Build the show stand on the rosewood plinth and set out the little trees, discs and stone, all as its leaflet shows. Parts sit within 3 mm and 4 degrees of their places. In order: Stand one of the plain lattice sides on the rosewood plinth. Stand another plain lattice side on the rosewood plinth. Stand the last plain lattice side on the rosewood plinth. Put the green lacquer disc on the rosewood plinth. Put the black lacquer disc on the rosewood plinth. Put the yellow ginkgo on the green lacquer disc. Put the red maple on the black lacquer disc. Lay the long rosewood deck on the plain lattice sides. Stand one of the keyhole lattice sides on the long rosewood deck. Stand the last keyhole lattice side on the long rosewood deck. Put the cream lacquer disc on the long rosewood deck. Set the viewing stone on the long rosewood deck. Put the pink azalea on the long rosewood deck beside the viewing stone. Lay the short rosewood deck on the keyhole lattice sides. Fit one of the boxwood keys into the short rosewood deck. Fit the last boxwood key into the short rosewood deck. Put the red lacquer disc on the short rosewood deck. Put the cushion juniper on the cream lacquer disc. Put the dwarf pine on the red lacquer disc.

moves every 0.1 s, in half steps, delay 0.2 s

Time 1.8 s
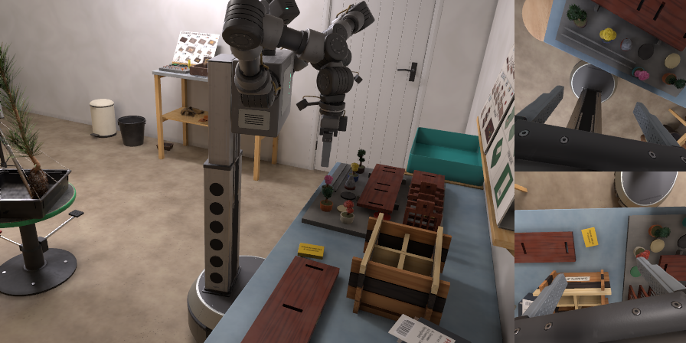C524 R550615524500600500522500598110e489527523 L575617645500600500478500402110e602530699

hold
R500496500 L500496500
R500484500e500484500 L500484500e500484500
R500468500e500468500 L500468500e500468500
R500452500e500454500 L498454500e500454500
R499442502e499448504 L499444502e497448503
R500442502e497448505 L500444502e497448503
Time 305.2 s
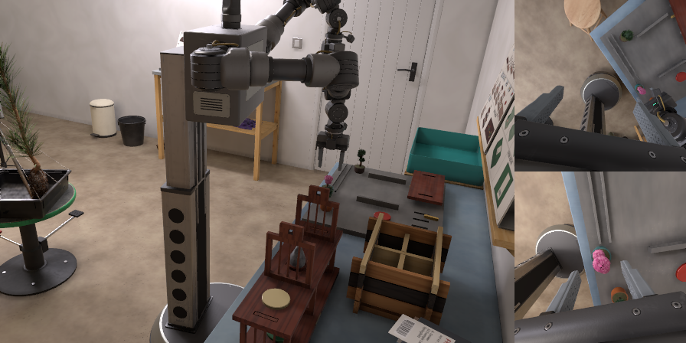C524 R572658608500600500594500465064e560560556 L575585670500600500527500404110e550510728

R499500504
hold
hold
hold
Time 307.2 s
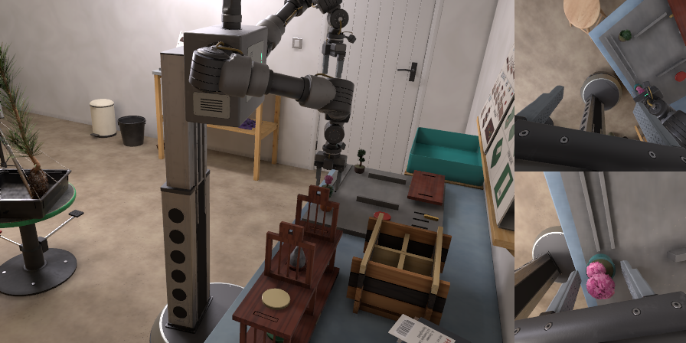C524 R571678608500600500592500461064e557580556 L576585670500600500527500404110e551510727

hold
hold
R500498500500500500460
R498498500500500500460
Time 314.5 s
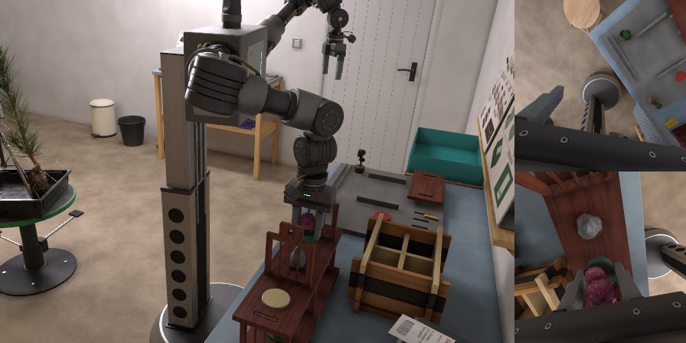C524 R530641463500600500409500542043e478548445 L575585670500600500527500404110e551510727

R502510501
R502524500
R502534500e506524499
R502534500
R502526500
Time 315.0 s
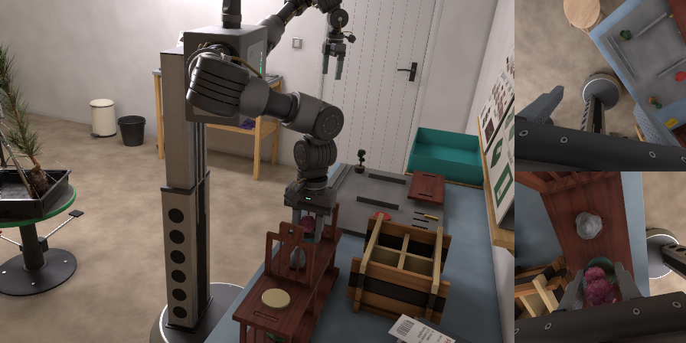C524 R531645463500600500409500542043e479550445 L575585670500600500527500404110e551510727

R500514500
R500506500
hold
hold
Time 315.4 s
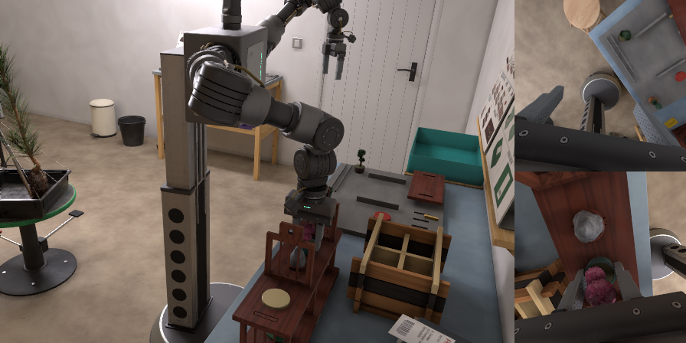C524 R531648463500600500409500542043e480552445 L575585670500600500527500404110e551510727

hold
R498502500500500500515
hold
hold
hold
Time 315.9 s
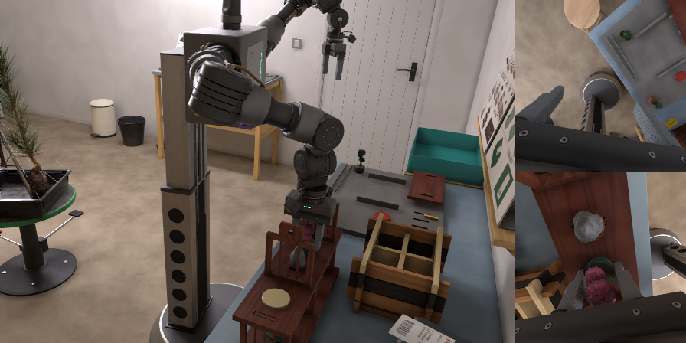C524 R531648463500600500409500542059e480552445 L575585670500600500527500404110e551510727

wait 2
R500488500
R500472500
R500450500
R502436500
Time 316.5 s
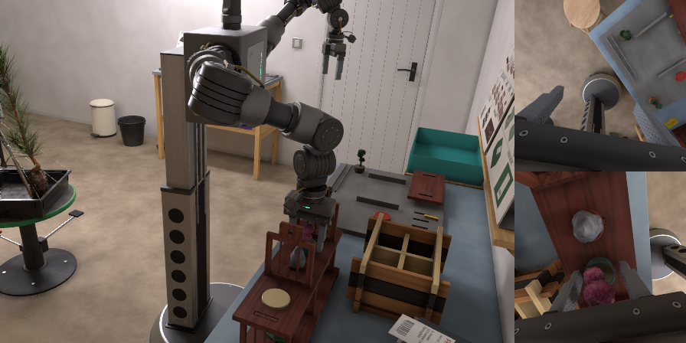C524 R531646463500600500409500542058e479552444 L575585670500600500527500404110e551510727

R500428500
R502424501
R508414506500502498500e493462504
R520404513499502494472e500444508
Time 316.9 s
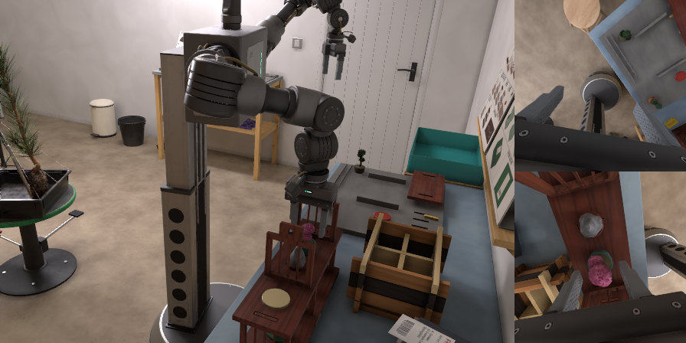C524 R531635463501600500409501542058e476548445 L575585670500600500527500404110e551510727

R536402526496504491500e514432513
R551406538492504485500e528428520
R571430550491506480500e543438522
R588452560489508474500
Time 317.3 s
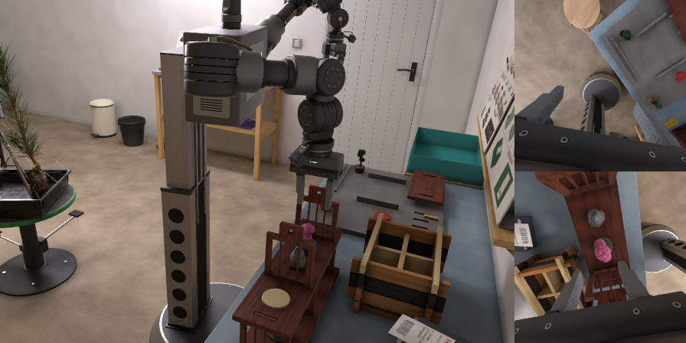C524 R537614468507600497410508544033e478536447 L575585670500600500527500404110e551510727

R595478566489508472500
R598494570488508470500
R598510568490508468500
R598520570490508468500
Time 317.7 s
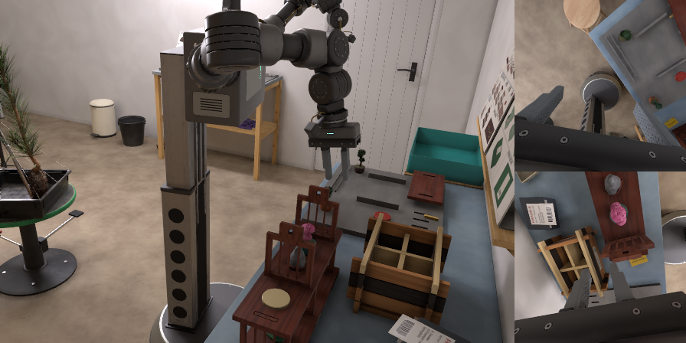C524 R552608478522597489415524547030e492528452 L575585670500600500527500404110e551510727

R594528569490508468500e608494551
R596530570490506468500
R594532567492506467500
R594534567492506469500
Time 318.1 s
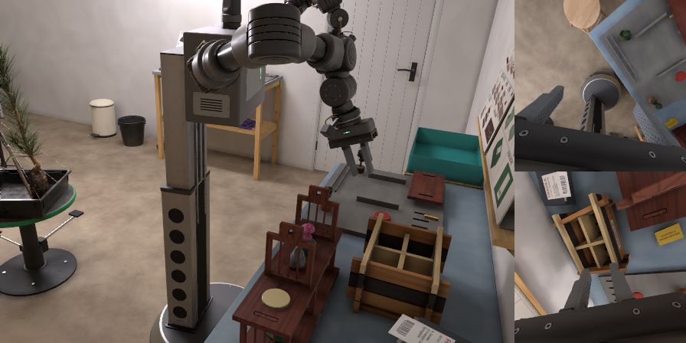C524 R571612492541589480425545549030e513526462 L575585670500600500527500404110e551510727

R594536567492508469500
R591536565492506467500e609536596
R592536567492506467500e600540598
R591536565492506467500e590546601
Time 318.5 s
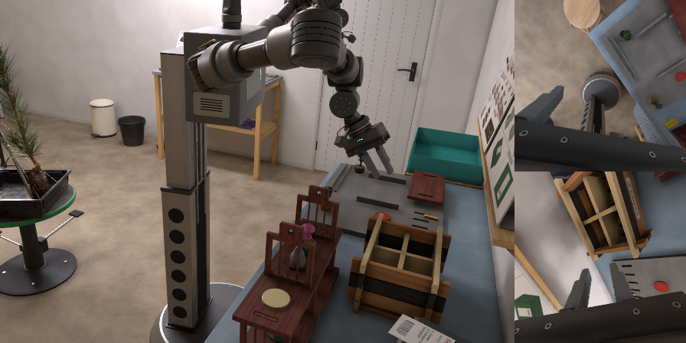C524 R592619506559576473441564549030e535532478 L575585670500600500527500404110e551510727

R591534565492506469500
R586532561492504469500
R574528553493504473500
R558522543494502477500
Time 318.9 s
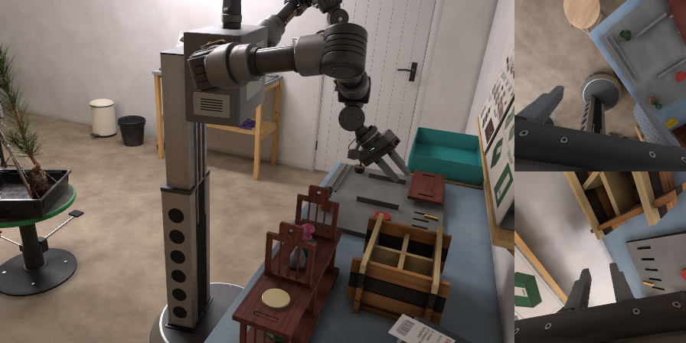C524 R609626519572561467457577547030e551541497 L575585671500600500527500404110e551510727

R540516529496502485500e523544542
R524510514498502490500
R510506506
hold
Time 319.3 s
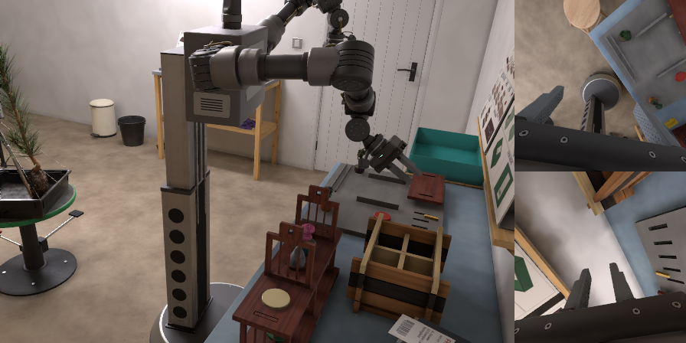C524 R618629526578552464467582546030e556550507 L576585671500600500527500404110e551510727

hold
R500500498
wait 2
B500500501
B500500508
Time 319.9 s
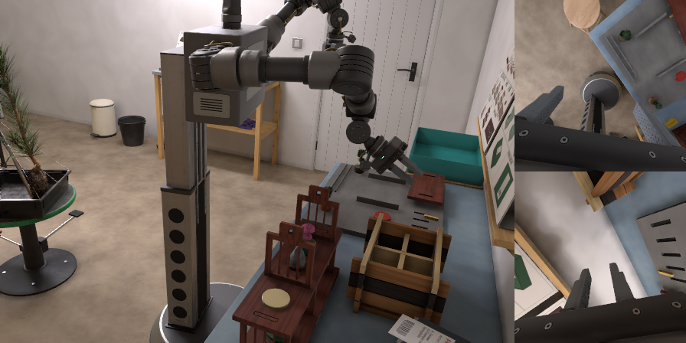C524 R619630526578551464467583546030e556550507 L575585670500600500527500404110e551510727

B500500521
R500498502 L499500502 B500500536
R501498506 B500500550
L498500507 B500500562
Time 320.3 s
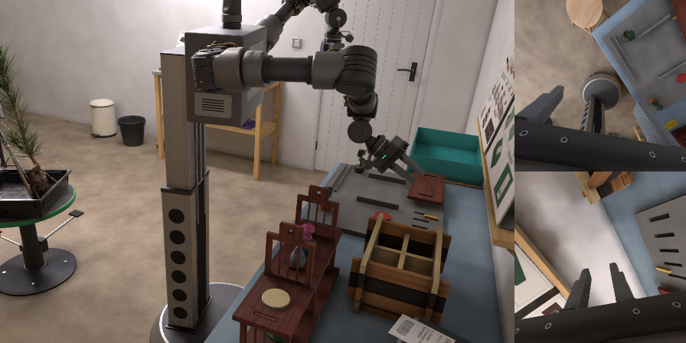C524 R623630534580551468465583544030e561550512 L572585675500600500532500405110e544510731

R500498506 B500500571
L497500503 B500500576
R499500502500498500500 B500500578
B500500576
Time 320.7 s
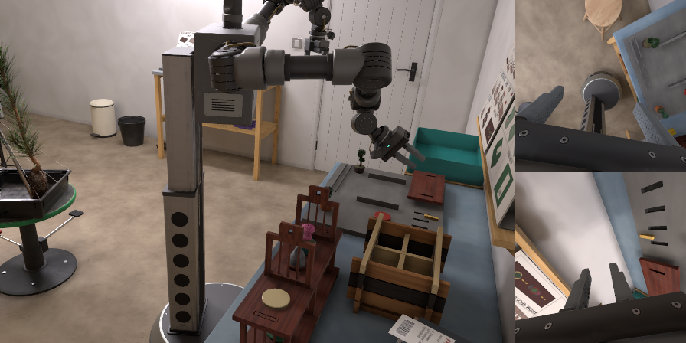C524 R634629566584551484457583537030e577550533 L556585695500600500549500413110e519510744

B500500571
B500500562
R501500496 B500500551
B500500538
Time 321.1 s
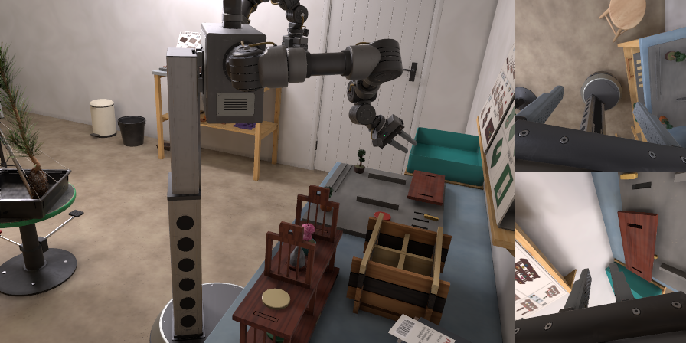C524 R638629601586551502450583527030e590550556 L536585712500600500566500425110e489510752

R500500494 L503498495 B500500523
hold
R500500494500502500500 L505498495
L503500497
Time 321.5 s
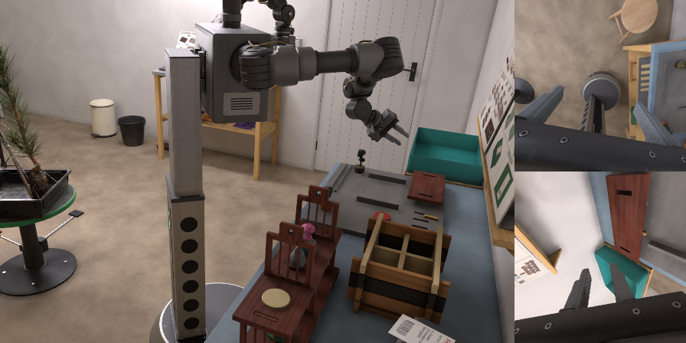C524 R638629614586551508449583523030e593550566 L528585717500600500572499430110e478510753

hold
hold
hold
hold
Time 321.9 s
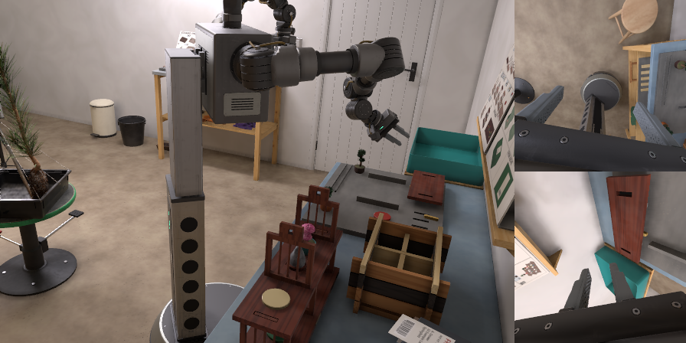C524 R638630613586551507449583523030e593551566 L528585716500600500571500430110e479510753

hold
R510500498
R520498499
R539498500
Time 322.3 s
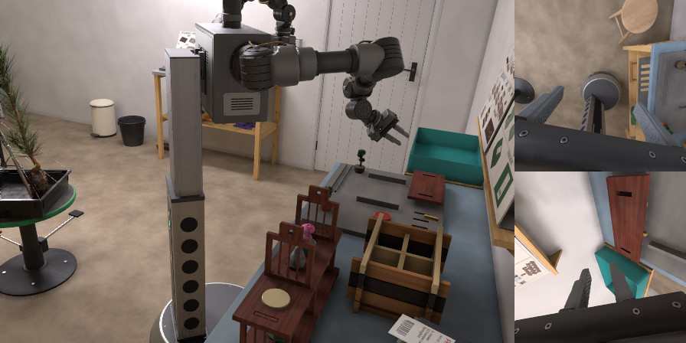C524 R639629613586551507449583523030e593551566 L528585716500600500571500430110e479510753

R552500501
R555502498e506512467
R549502498e505512472
R537504499e501508481
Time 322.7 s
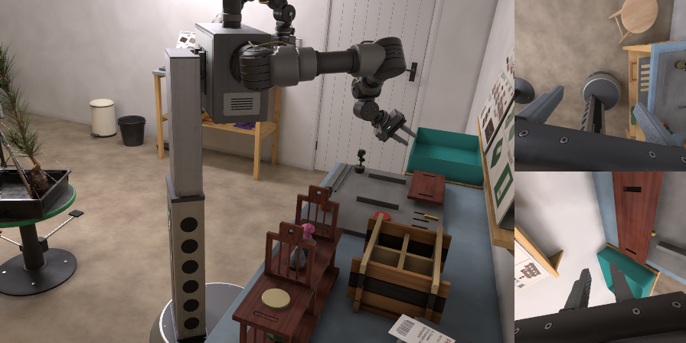C524 R649630613586551507449583523030e594551561 L528585717500600500571500430110e479510753

R525500500
hold
hold
hold
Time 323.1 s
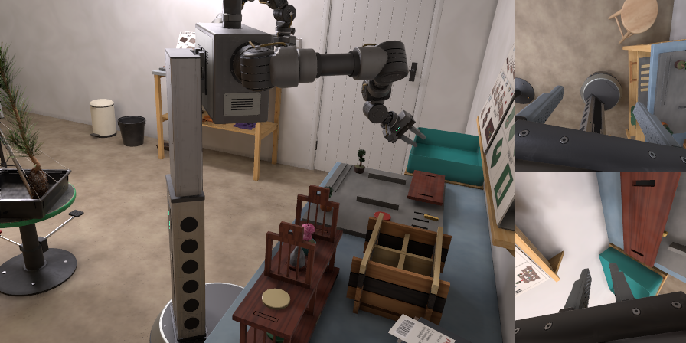C524 R653630613586551507449583523030e594552559 L528585716500600500571500430110e479510753

hold
hold
R500512500499500496540
R498526500498500492540
R495548503495500489540e498558509
